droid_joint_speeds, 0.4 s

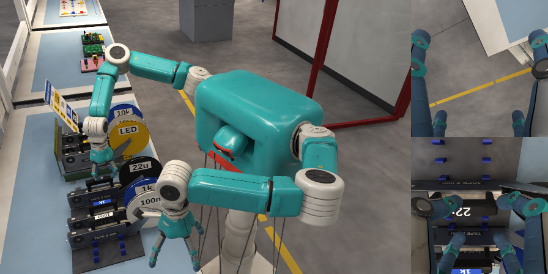R joints 96 68 -114 103 -78 57 112, 450 -332 1007, 0 0 -100, -41 91 0, 55, tips 0 -34 123, 34 0 123, 0 34 123, -34 0 123. L joints 97 56 -81 88 -74 90 -38, 501 222 1171, 0 0 -100, 0 -100 0, 126, tips 0 73 123, 73 0 123, 0 -73 123, -73 0 123. Torso joints 556. Base. Camera 785 644 1848, -54 -62 -57, -77 64 2

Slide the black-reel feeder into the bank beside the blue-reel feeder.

[-0.13, -0.08, -0.02, -0.05, -0.09, -0.11, 0.04, 0.66, 0.000, 0.012, 0.000, -0.010, 0.000, 0.000, 0.000, -0.008, 0.000, 0.013, 0.000, 0.000, 0.00, 0.00, 0.00, 0.00, 0.00, 0.00, 0.00, 0.00, 0.000, 0.000, 0.000, 0.000, 0.000, 0.000, 0.000, 0.000, 0.000, 0.000, 0.000, 0.000, 0.000, 0.000, 0.000, 0.000]
